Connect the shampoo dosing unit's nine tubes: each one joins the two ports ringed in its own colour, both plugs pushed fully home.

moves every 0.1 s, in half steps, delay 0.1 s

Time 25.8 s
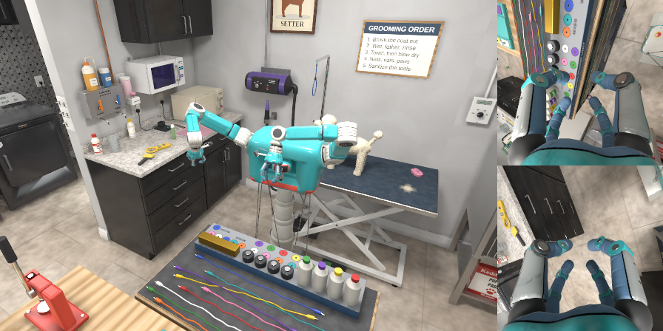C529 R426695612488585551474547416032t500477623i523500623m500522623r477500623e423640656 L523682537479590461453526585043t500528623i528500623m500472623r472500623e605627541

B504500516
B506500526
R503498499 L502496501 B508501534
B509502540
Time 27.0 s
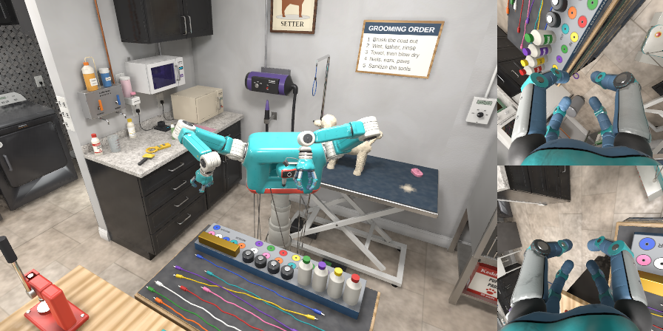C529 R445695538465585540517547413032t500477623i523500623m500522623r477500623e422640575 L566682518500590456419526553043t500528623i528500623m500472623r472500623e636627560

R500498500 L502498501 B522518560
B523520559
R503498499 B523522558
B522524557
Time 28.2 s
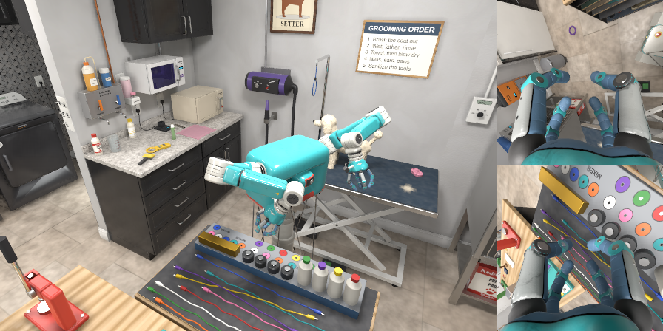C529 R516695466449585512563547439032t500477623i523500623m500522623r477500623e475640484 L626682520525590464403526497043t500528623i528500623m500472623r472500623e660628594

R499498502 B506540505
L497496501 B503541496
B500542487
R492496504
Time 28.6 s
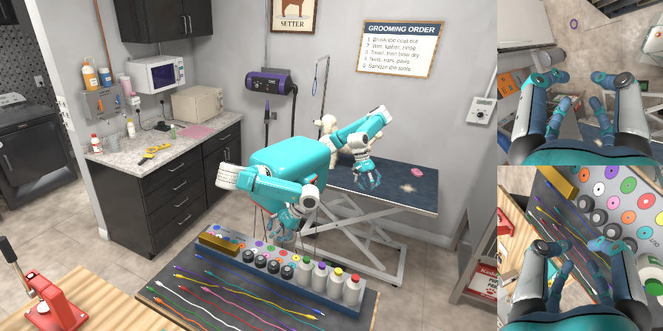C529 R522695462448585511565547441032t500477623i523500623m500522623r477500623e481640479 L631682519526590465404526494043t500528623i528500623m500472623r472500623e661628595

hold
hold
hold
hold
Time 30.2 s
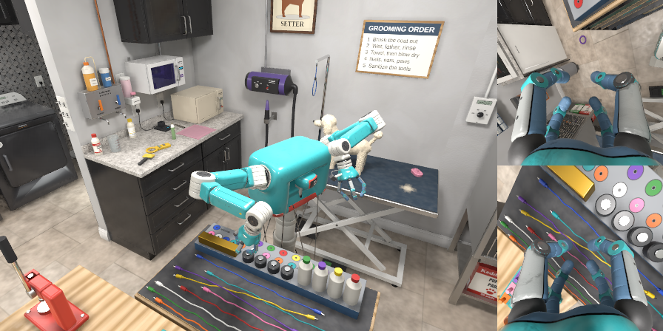C529 R488705452480593531576535446032t500477623i523500623m500522623r477500623e452658490 L605682500528584453408537511043t500528623i528500623m500472623r472500623e642628576

R406528469505524503500 L448498463494512494500
R409528467497526515500 L459500468496510495500
R409528467492524523500 L466498475496508495500
R408528468490520527500 L473496482496506495500
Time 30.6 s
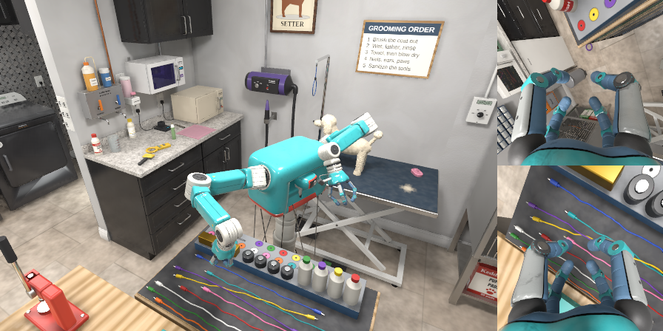C529 R467712445478591535562541433032t500477623i523500623m500522623r477500623e449661492 L596682493528581448410541516043t500528623i528500623m500472623r472500623e633629570

R408528468490518527500 L481496490497506498500
R411530468490518527500 L491498496
R412530466491518528500
R411530468490516529500 L500498500
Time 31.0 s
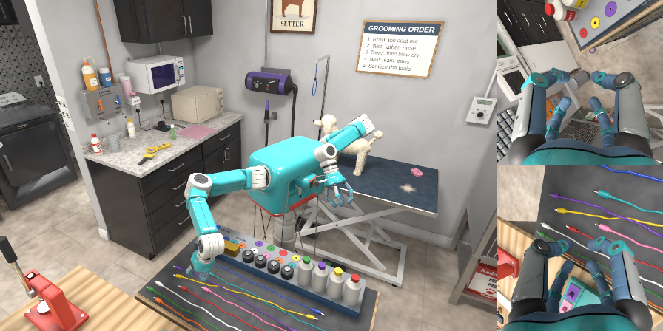C529 R447719438465587533542547422032t500477623i523500623m500522623r477500623e451661490 L593682491527580446411542518043t500528623i528500623m500472623r472500623e631630569

R413532469490514529500
R415538473490514527500 L499498502
R421542474490514527500e525522466
R436548482492512523500e522532467
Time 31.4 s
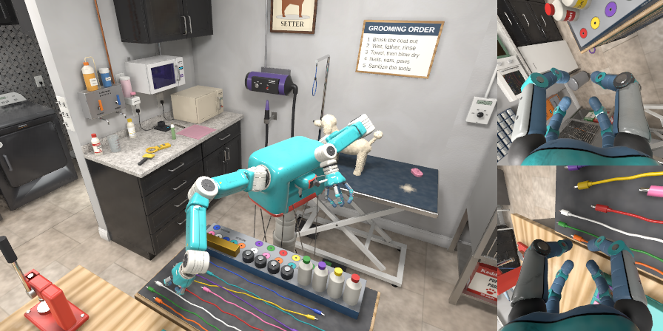C529 R428727431450580532522548415032t500477623i523500623m500522623r477500623e456664483 L593682491527580446411542518043t500528623i528500623m500472623r472500623e631630569

R449554493495508518500
R467552502496506514500
R481544507496504509500
R488534504498502506500
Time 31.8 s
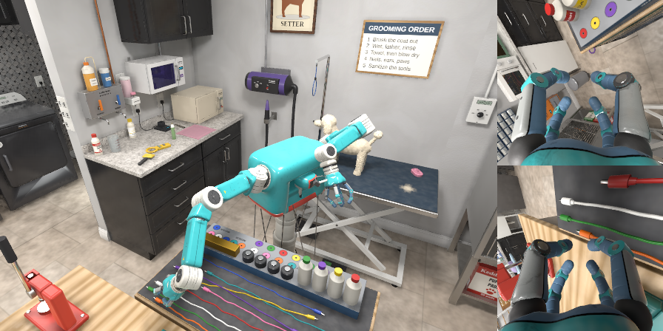C529 R419739430443575533512547413032t500477623i523500623m500522623r477500623e460669479 L593682491527580446411542518043t500528623i528500623m500472623r472500623e631630569

R491524496
R495512497
R498502499500500500500
hold
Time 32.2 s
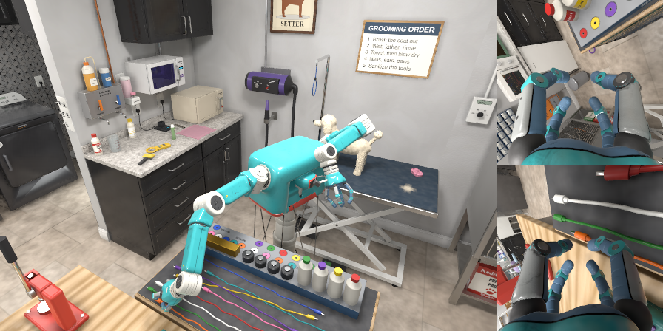C529 R418743430442574533511547413032t500477623i523500623m500522623r477500623e461672477 L593682491527580447411542518043t500528623i528500623m500472623r472500623e631629569

hold
R490504508
R481512514500502500500
R473520518
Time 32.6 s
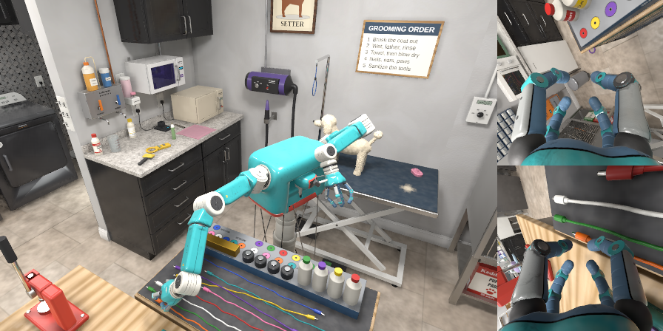C529 R416744431442574533511547413032t500477623i523500623m500522623r477500623e461673477 L593682491527580446411542518043t500528623i528500623m500472623r472500623e631629569

R470526521
R475528517
R482524512500502500500
R490518508
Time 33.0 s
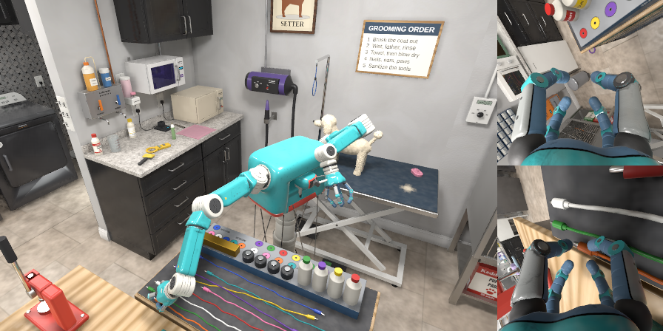C529 R411750435442574534510547413032t500477623i523500623m500522623r477500623e460676478 L593682491527580446411542518043t500528623i528500623m500472623r472500623e631629569

R495514504
R493508503
Rm500501501
hold
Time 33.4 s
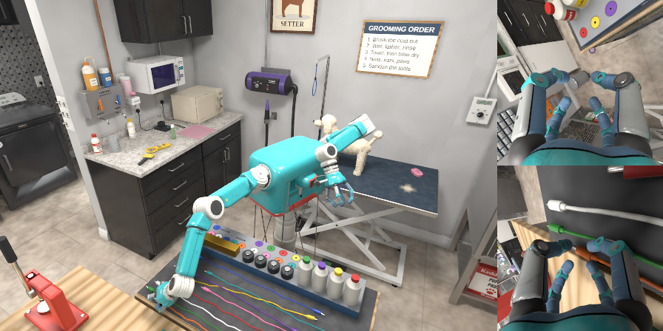C529 R411751435443575534510547412032t500477623i522500622m500522622r477500623e460676477 L593682491527580446411542518043t500528623i528500623m500472623r472500623e631629569

Ri502500501
Rm500502501
hold
Ri502500502
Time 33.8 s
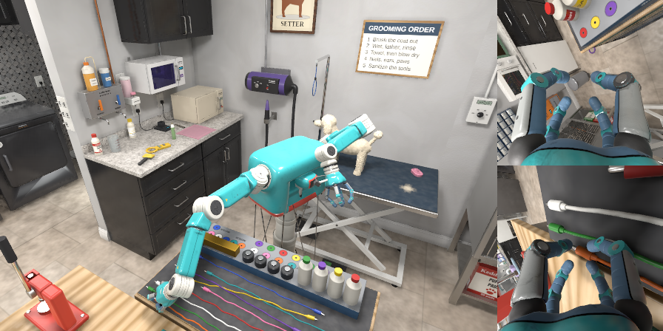C529 R411751435443575534510547412031t500477623i522500622m500521623r477500623e460676477 L593682491527580446411542518043t500528623i528500623m500472623r472500623e631630569

Rm500503501
R494506501t500505500i497500501m500497501r505500500
R494500501i496500501m500496501
R497496501501502503500t500505500i495500500m500496500r505500500
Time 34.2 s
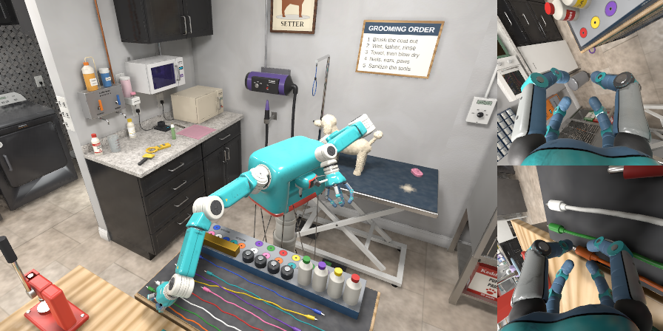C529 R411751435443575534510547412027t500480623i521500624m500520623r480500623e460676477 L593682491527580446411542518043t500528623i528500623m500472623r472500623e631630569

Rt500505500i494500500m500494500r505500500
R497498501499500502500t500505500i493500499m500494500r505500500
R499498502t500505500i499500500m500497500r505500500
R499500502t500505500m500500499r505500500
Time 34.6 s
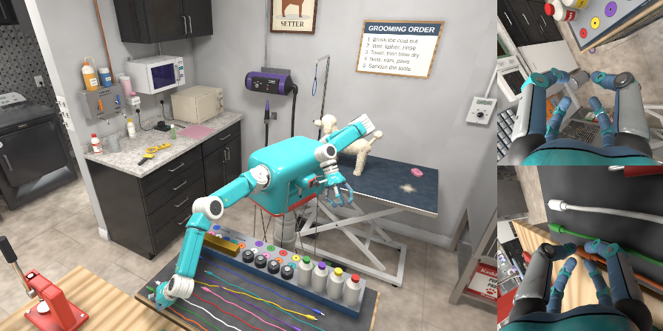C529 R411751435443574534509547412017t500486623i517500624m500516624r485500623e460676477 L593682491527580446411542518043t500528623i528500623m500472623r472500623e631630569

Rt500505500i500500499r505500500
Rt500505500i499500499r506500500
R500500500t500505500r506500500
R500502500t500505500r506500500
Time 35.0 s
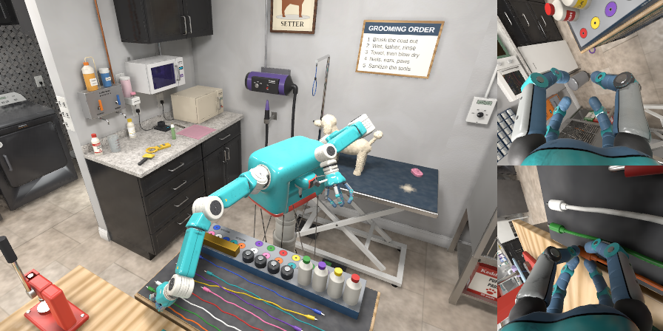C529 R410751435443574534509547412012t500492623i518500623m500517623r491500624e460676477 L593682491527580446411542518043t500528623i528500623m500472623r472500623e631629569

Rt500505500r506500500
R500502500t500506499r508500501
Rr509500500
Rt500506497i494500498m500494498r511500495
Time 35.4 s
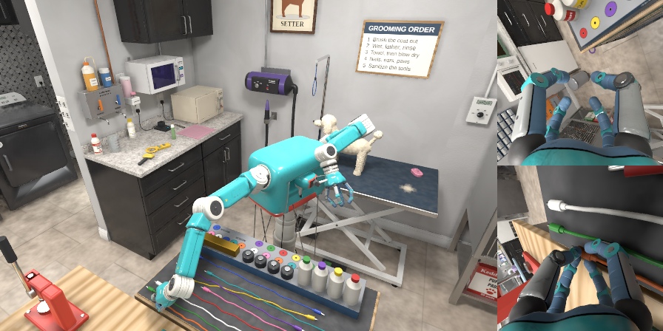C529 R410751435442574534509547412010t500494625i517500623m500517623r493500627e460677477 L593682491527580446411542518043t500528623i528500623m500472623r472500623e631629569

R499504502t500509495i490500496m500490496r514500490
R499504502i490500496
R499502502
R500498500
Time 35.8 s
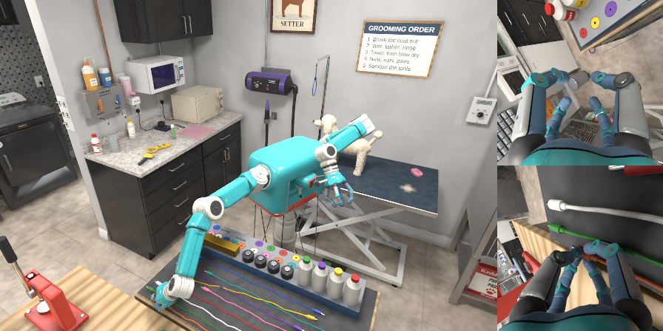C529 R410751435442574534509547412008t500495624i516500623m500516623r493500625e460677477 L593682491527580446411542518043t500528623i528500623m500472623r472500623e631630569

R500492500t500509495i490500496m500490496r515500492
R500484500t500510494i489500495m500489495r516500491
R502474501t500511494i487500494m500488494r517500490
R502472501t500511493i486500493m500486493r519500488
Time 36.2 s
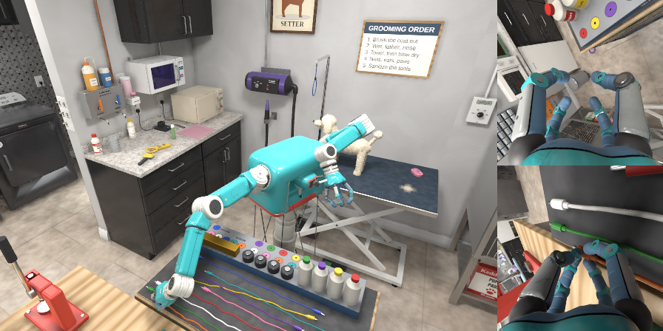C529 R411748435442574534509547412006t500496624i515500623m500515623r493500625e459675478 L593682491527580447411542518043t500528623i528500623m500472623r472500623e631630569

R500482500t500512493i485500492m500485492r520500487
Ri484500492m500484492r521500487
Rt500513492i483500491m500483491r522500485
Rt500514491i482500490m500482490r524500484
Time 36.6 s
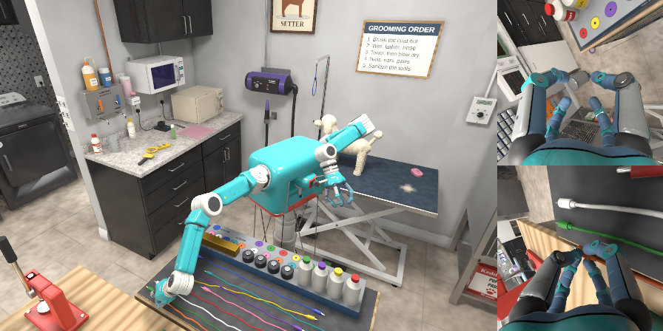C529 R411746435443574534509547412005t500497623i514500623m500515623r494500625e459674479 L593682491527580446411542518043t500528623i528500623m500472623r472500623e631629569

R502492501i482500489m500481489r524500483
R506478499498496503500
R513460494493492507500
R525440490490486512500i482500490
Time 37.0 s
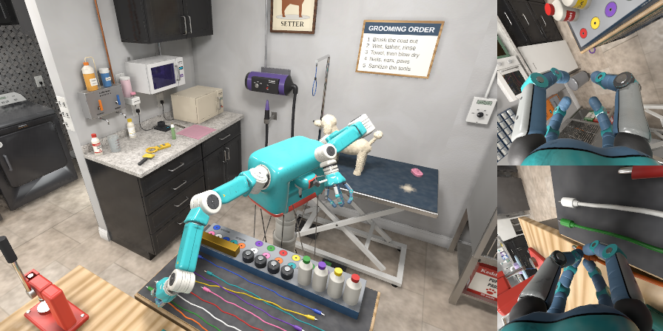C529 R412742434440573531510545411004t500497623i514500622m500515623r494500625e456670481 L593682491527580447411542518043t500528623i528500623m500472623r472500623e631629569

R536422485486480517500
R549406480481476521500
R559400476478472526500
R566400472476468530500
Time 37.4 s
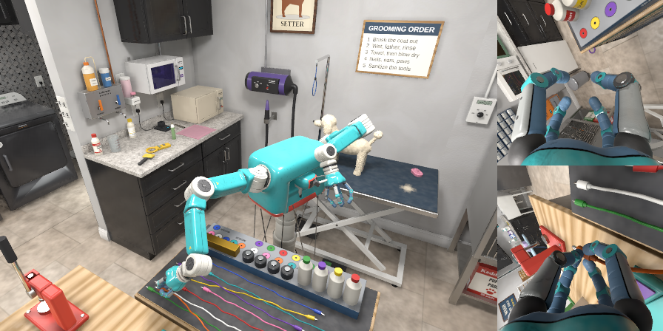C529 R422723429425565509520536409004t500497623i514500622m500515623r494500625e449663491 L593682491527580447411542518043t500528623i528500623m500472623r472500623e631630569

R568404470476468530500
R569408469477468528500
R568414470477468528500
R570418470476468530500
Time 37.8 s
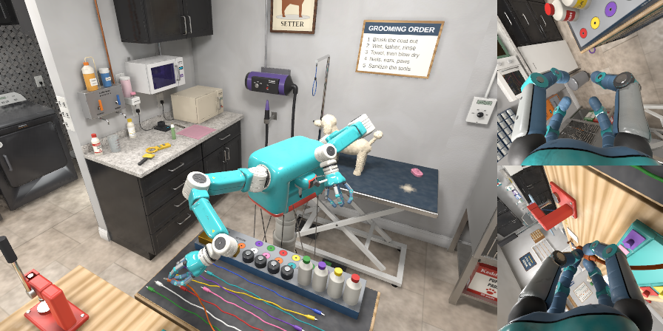C529 R437702421414546478536525410004t500497623i514500622m500515623r494500625e447661494 L593682491527580447411542518043t500528623i528500623m500472623r472500623e631630569

R571420468474468528500
R572424466475470527500
R572426466477470528500
R575426466476468530500
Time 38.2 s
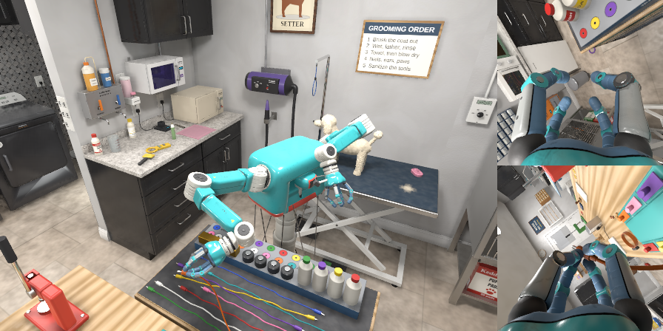C529 R454685413415521451552518417004t500497623i514500622m500515623r494500625e450661491 L593682491527580446411542518043t500528623i528500623m500472623r472500623e631629569

R574428467476468530500
R576428464476468530500
R576428464477468528500
R577430462477468528500
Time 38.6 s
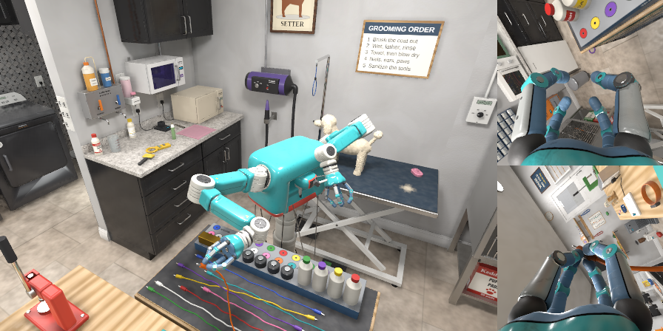C529 R471669404428493431568518428004t500497623i514500622m500515623r494500625e454660487 L593682491527580446411542518043t500528623i528500623m500472623r472500623e631629569

R580432462474468528500
R581432460474468528500
R581432460477468528500e524494482
R582432458477468528500e527492482
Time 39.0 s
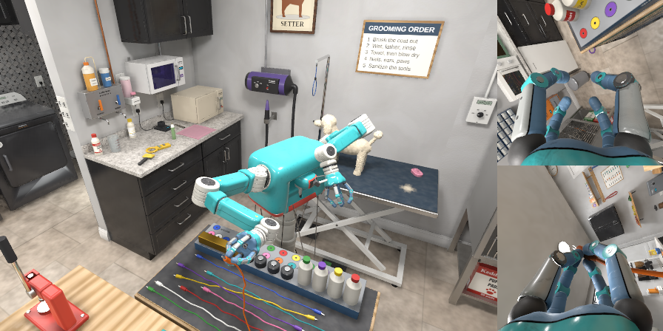C529 R490653395451466420579522443004t500497623i514500622m500515623r494500625e459660482 L593682491527580446411542518043t500528623i528500623m500472623r472500623e631630569

R584430460474466528500e531496478
R584432460474468528500
R584432457477468528500
R585430455477468528500
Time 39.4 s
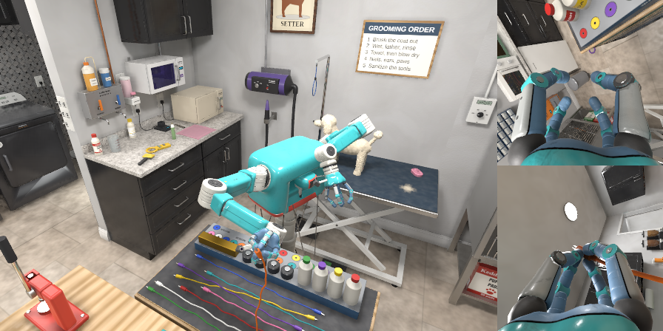C529 R509638385481443420586530458004t500497623i514500622m500515623r494500625e467659477 L593682491527580446411542518043t500528623i528500623m500472623r472500623e631630569

R585428458477468528500
R581432460478470526500
R572434464479472525500e560490475
R558442471483478518500
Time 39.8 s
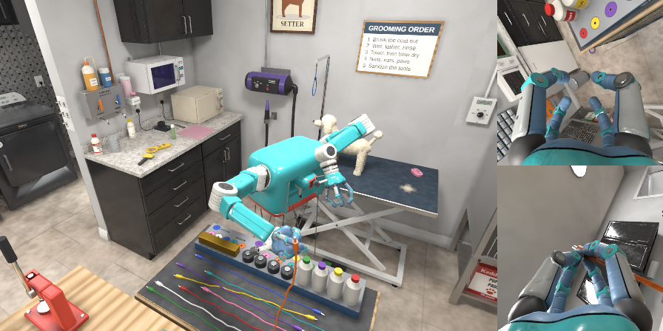C529 R528623376511430430586542472004t500497623i514500622m500515623r494500625e479659471 L593682491527580446411542518043t500528623i528500623m500472623r472500623e631629569

R545446479488482514500i482501490
R529458485491488511500i482501490
R514470493494494506500i482501490
R507484497498496503500i482501490
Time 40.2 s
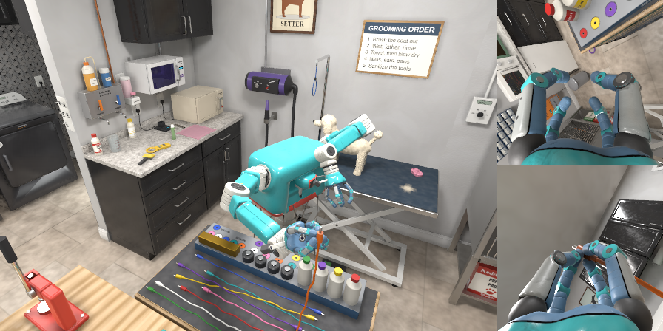C529 R536614372524426437585547477004t500497623i514500622m500515623r494500625e487658468 L593682491527580446411542518043t500528623i528500623m500472623r472500623e631629569

Ri482501490
Ri482501490
Ri482501490
Ri482501490
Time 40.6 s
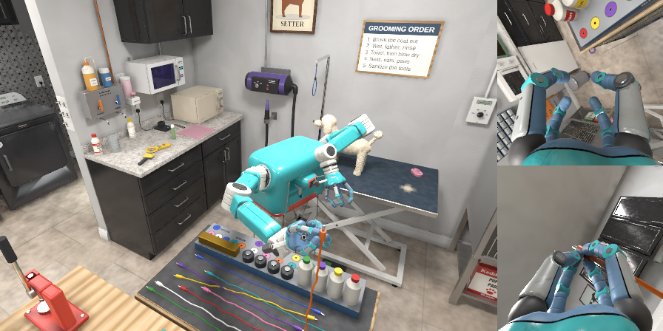C529 R536614372525426437585548477004t500497623i514500622m500515623r494500625e488657468 L593682491527580446411542518043t500528623i528500623m500472623r472500623e631629569

Ri482501490
R498496503i482501490
Ri482501490
Ri482501490
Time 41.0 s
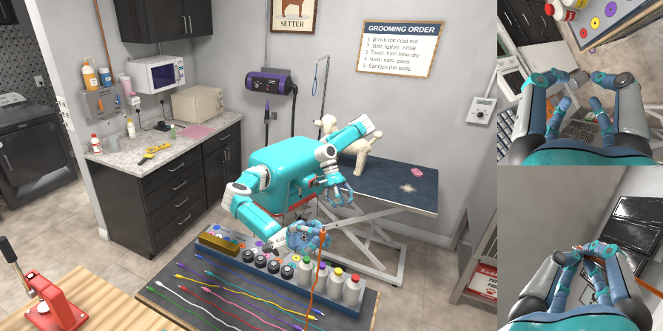C529 R536614372525426437585548477004t500497623i514500622m500515623r494500625e488657468 L593682491527580446411542518043t500528623i528500623m500472623r472500623e631629569

R498496503i482501490m499481489
Ri482501490m499481489
Ri482501490m499481489
R499488502i482501490m499481489
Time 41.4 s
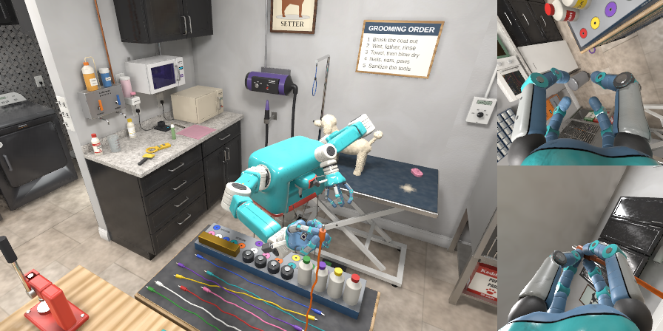C529 R536613372525426437585548477004t500497623i514500622m500515623r494500625e487657468 L593682491527580446411542518043t500528623i528500623m500472623r472500623e631629569

R499476502i482501490m499481489
R500462507500498500500i482501490m499481489
R501452513500496500500i482501490m499481489
R506444520500496500500i482501490m499481489
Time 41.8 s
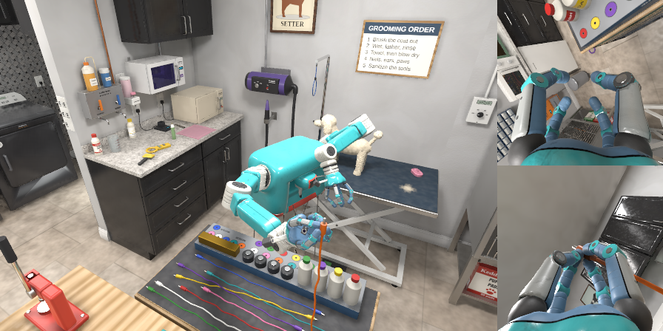C529 R536607373526426438585548479004t500497623i514500622m500515623r494500625e488655469 L593682491527580446411542518043t500528623i528500623m500472623r472500623e631629569

R511436527500496500500i482501490m499481489
R517434535498494499500i482501490m499481489
R524434544500492500500i482501490m499481489
R529432555500490500500i482501490m499481489e491468518
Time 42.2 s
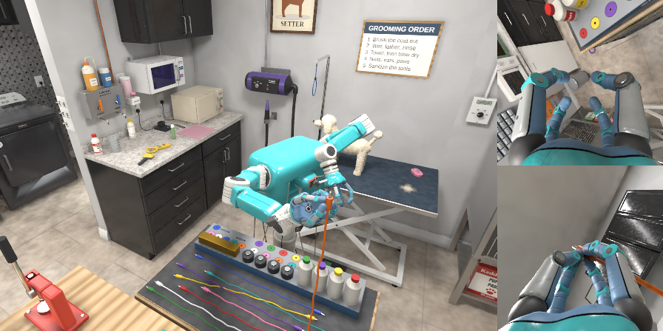C529 R540593380528426439586548483004t500497623i514500622m500515623r494500625e487650471 L593682491527580446411542518043t500528623i528500623m500472623r472500623e631629569

R531428566500490500500i482501490m499481489
R537428575500492500500i482501490m499481489
R542428582499490502500i482501490m499481489
R548434591499490502500i482501490m499481489
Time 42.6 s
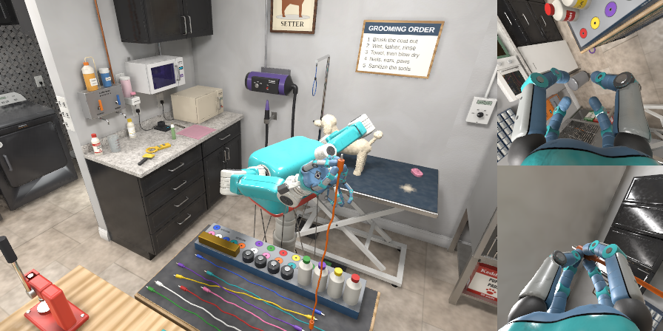C529 R549578395533426441587548489004t500497623i514500622m500515623r494500625e485643476 L593682491527580446411542518043t500528623i528500623m500472623r472500623e631630569

R553438602498490499500i482501490m499481489e496462524
R557448609498490499500i482501490m499481489
R561458614500492500500i482501490m499481489
R562470617500492500500i482501490m499481489
